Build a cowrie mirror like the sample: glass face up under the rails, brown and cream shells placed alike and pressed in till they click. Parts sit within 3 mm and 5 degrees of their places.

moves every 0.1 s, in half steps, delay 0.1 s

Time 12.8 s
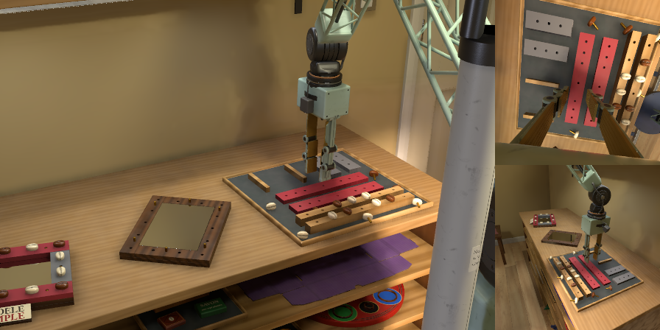C526 R552708676499600499551500414048e570545591

R512510508
R504510502
R500508500
R500504500
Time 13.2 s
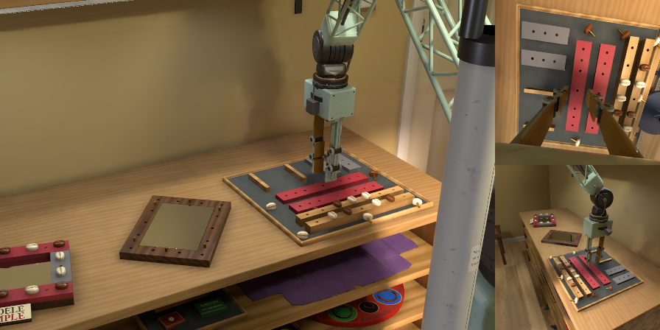C526 R553710677500600500550500413048e571546592

R500502500
hold
hold
hold
R499512498
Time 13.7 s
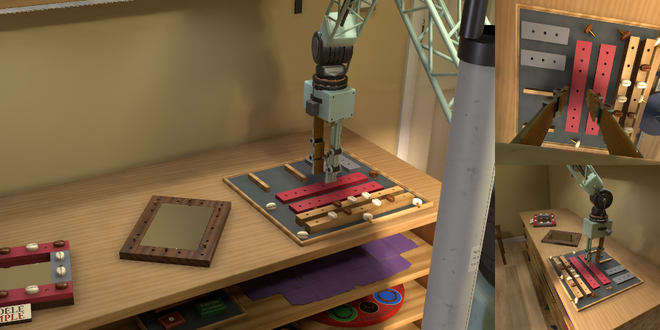C526 R553711677500600500550500413048e571546592

R497524500
R498532501
R500528500
R500522500
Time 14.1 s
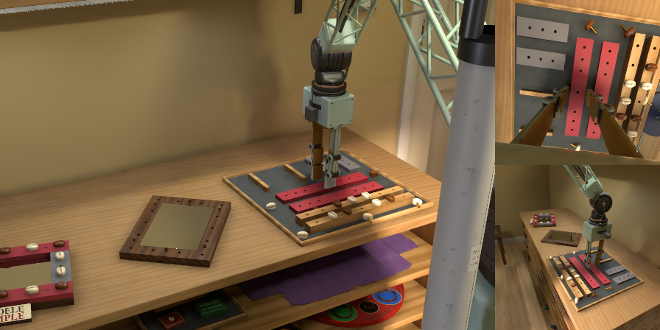C526 R553716677500600500550500413048e570550594

R500520500
R500512500
hold
hold
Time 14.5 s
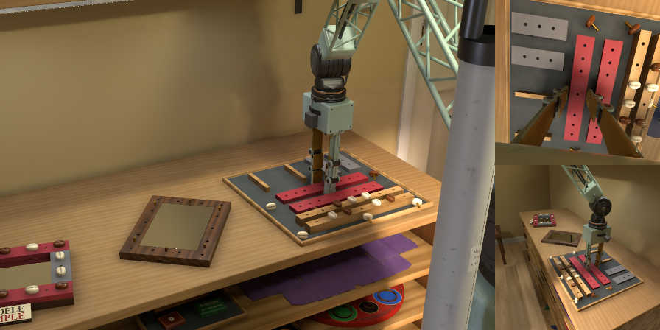C526 R553719677500600500550500413048e570551595

R500500500500500500485
hold
hold
hold
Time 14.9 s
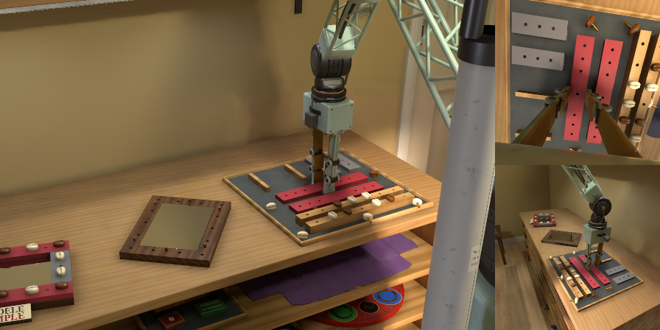C526 R553719677500600500550500413041e570551595

hold
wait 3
R500482500
R499462498
R492444494500498500500
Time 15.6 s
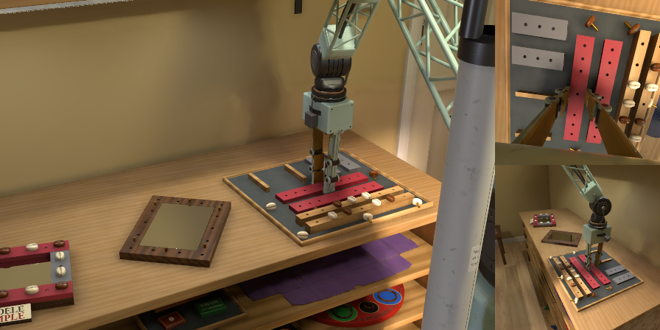C526 R553717677500600500550500413041e570549593

R481444487500494500500
R457458468497486500500
R433476449497476500500
R417494436499472498500
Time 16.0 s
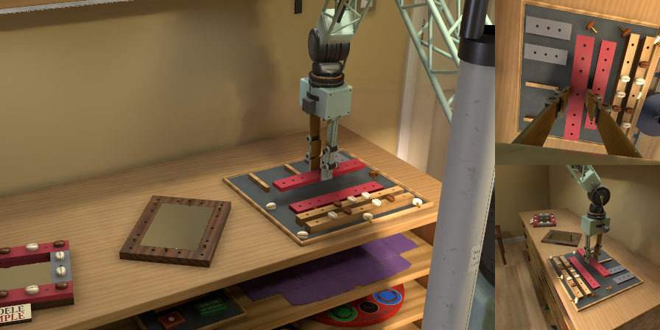C526 R547707672499600501556501417041e566540587

R416498435499472498500
R415498433497470500500
R416498435497470503500
R416500435497470503500
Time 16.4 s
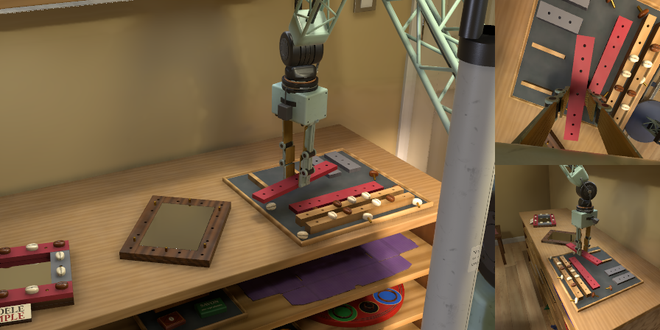C526 R529706658501600501573500431041e554535580

R416500435498472501500
R416500435498472501500
R416498435498470501500
R416498435497470503500
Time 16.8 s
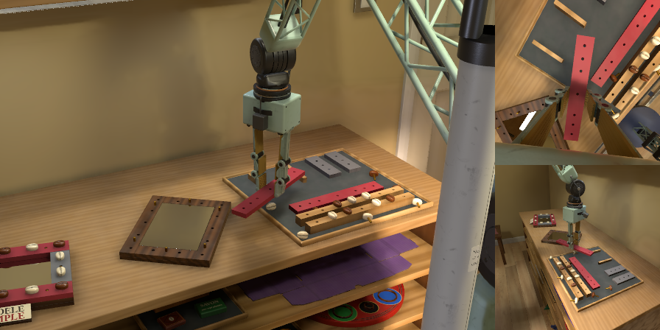C526 R511706644500600501586500448041e542532573

R415500433496470501500
R415500433497470500500
R416500435498472501500
R420500440498472501500
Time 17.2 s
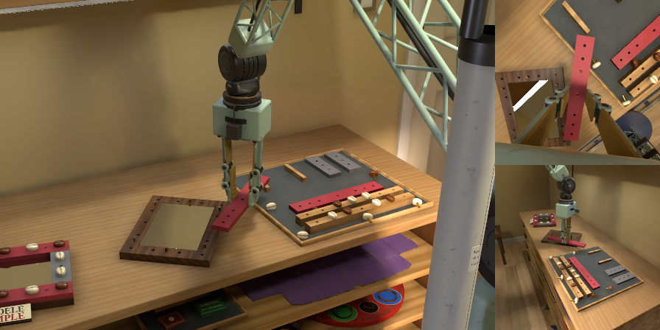C526 R494706630501600501595499469041e530530565

R428504446497476503500
R449512462497484503500
R475520479498490501500
R492518494
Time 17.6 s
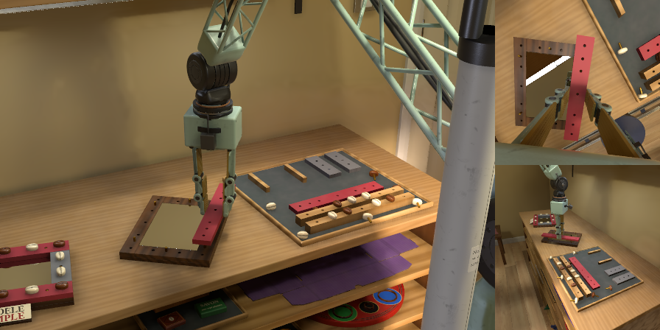C526 R481708620501600501599499483041e522531560

R499512498
R500506500
hold
R500502500
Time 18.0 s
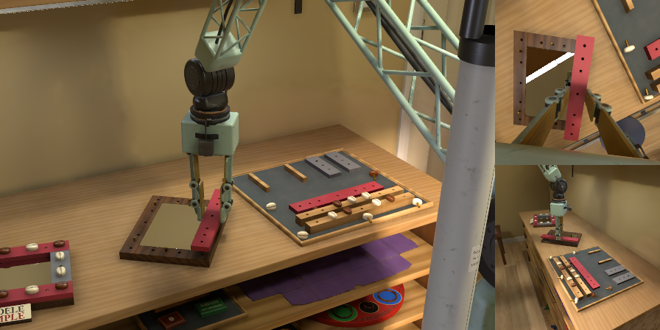C526 R480711619500600500599500485041e522532561

hold
hold
R502504499
R502506499
R500514500
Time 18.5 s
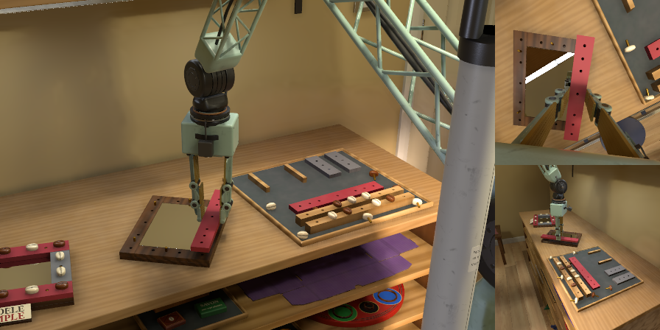C526 R480711619500600500599500484041e522533561

R500518500
R500522500
R502518499501500502500
R501510502
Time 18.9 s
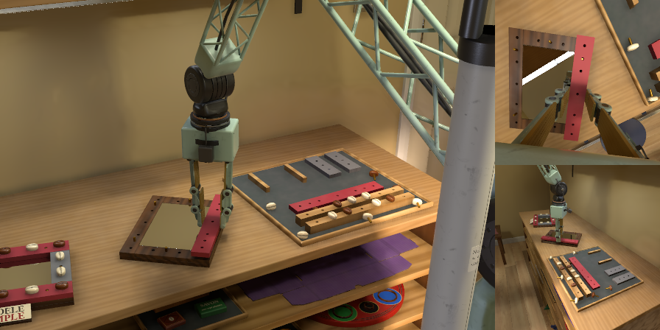C526 R480715619501600500599499485041e521535563

hold
hold
R500502500500500500510
hold
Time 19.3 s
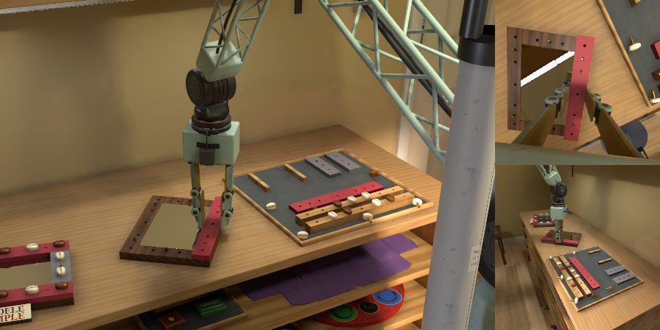C526 R481716619500600500599500485041e521535563

hold
hold
R500494500
R501478502
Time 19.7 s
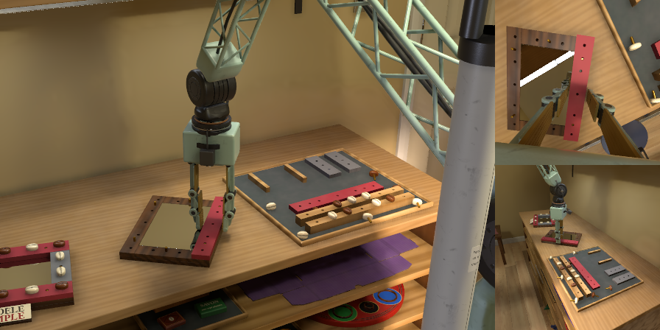C526 R481716619500600500599500485051e521535563

R508460504500502500500
R535460517500512500500
R565472534499520498500
R588488548497526500500
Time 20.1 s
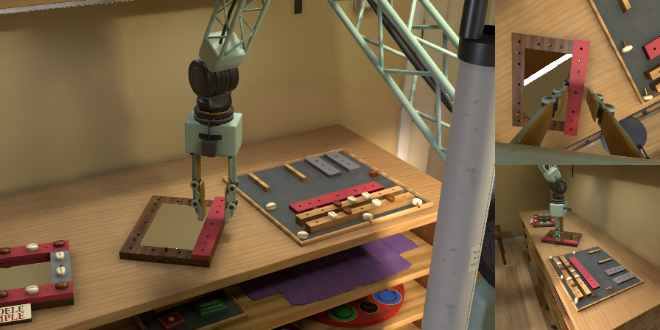C526 R485709622500600501598500479051e527530563

R597496552498528501500
R602500552500530500500
R602500552502530499500
R601500554500530497500
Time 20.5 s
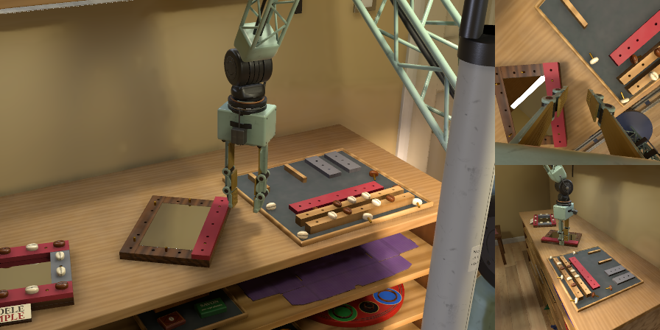C526 R506708633499600500591501459051e541529570

R601502554500530497500
R601500554500530497500
R602500552502530499497
R602500552502530499500
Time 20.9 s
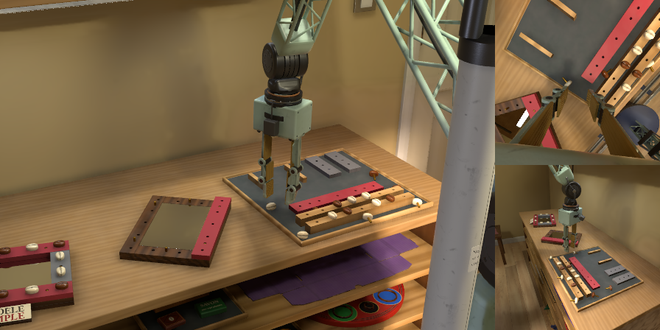C526 R527708644499600499580501440051e555531577

R602500552502530496500
R601500554502530496500
R599500552500530497500
R599502552502530499500
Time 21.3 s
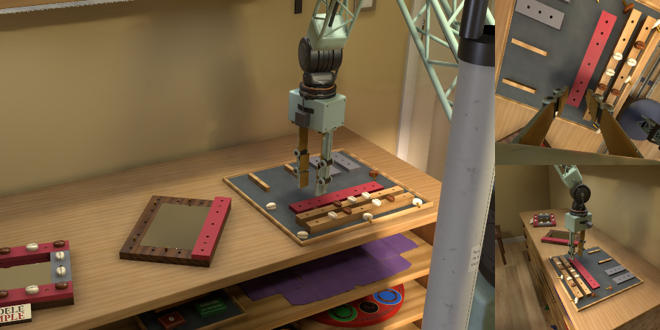C526 R548708656499600499565500424048e569533583

R591502549503528497500
R567506535503520497500
R539508522503512497500
R516510510
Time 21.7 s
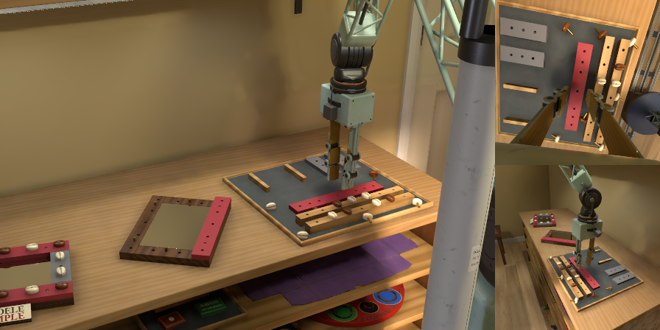C526 R565709665499600499551500414048e579537588

R503510503
R499508498500500497500
R499506498
hold
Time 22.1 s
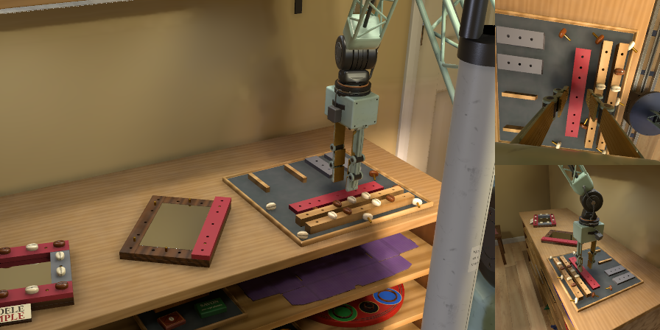C526 R566711665500600500549500413048e578538588

hold
hold
R485506492
R471514485
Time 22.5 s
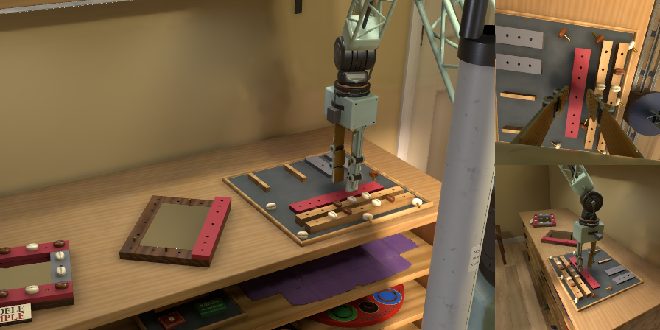C526 R566711665500600500549500413048e577538588

R474522485500498500500
R488528492
R499530498
R498528501
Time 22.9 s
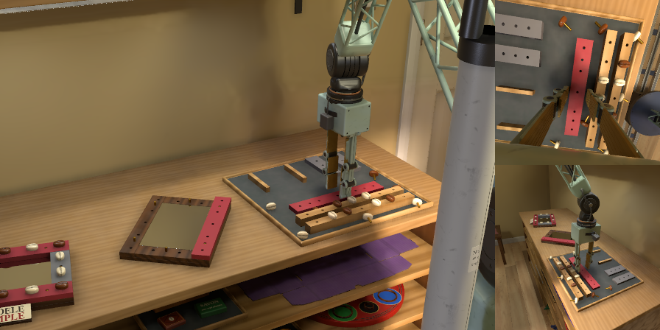C526 R561716663500600500550500413048e575541589

R500516500
hold
hold
R500500500500500500485
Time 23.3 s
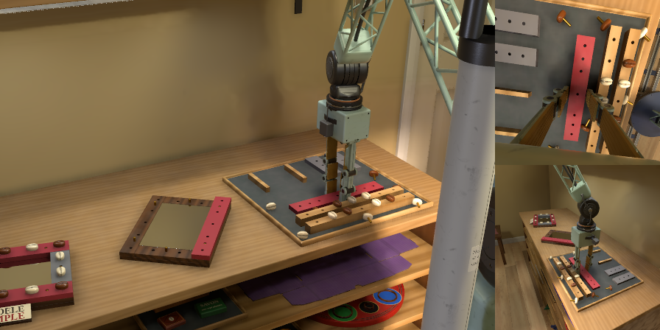C526 R561719663500600500550500414048e575542590

hold
hold
hold
hold
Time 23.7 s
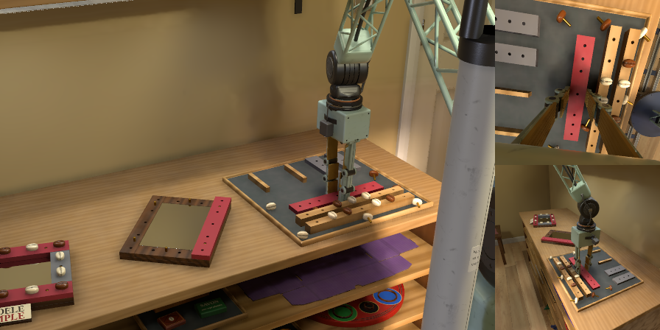C526 R561719663500600500550500414041e574542590

hold
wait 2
R500480500500500500490
R497460500
R490444498500498500500
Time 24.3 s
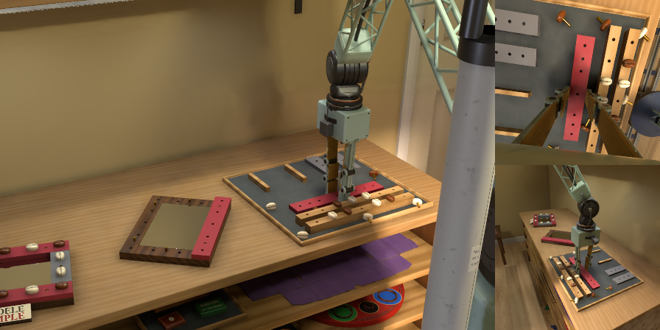C526 R561717663500600500550500413041e575540589

R476444494500496500500
R447458484499490498500
R420476476500484500500
R400494472499480498500
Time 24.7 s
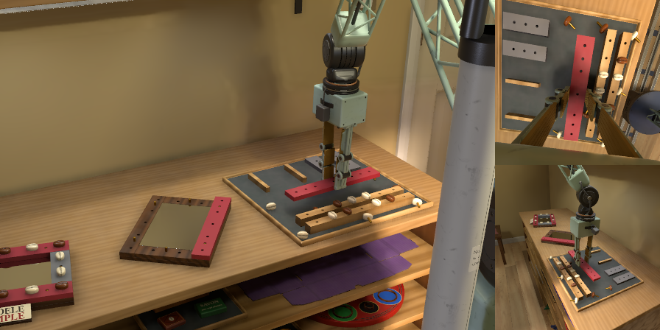C526 R554706661500600501555501416041e569533583

R396498470500478500500
R396500470498478501500
R396500470500478503500
R396500470500478503500
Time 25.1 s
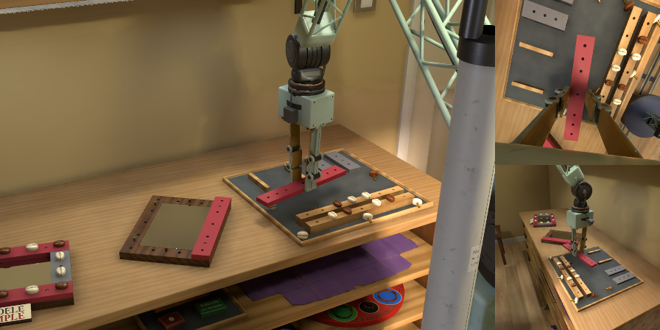C526 R532706654501600500567500426041e555533579

R397500472500478503500
R397500472498478501500
R396500470498478501500
R396500470500478503500
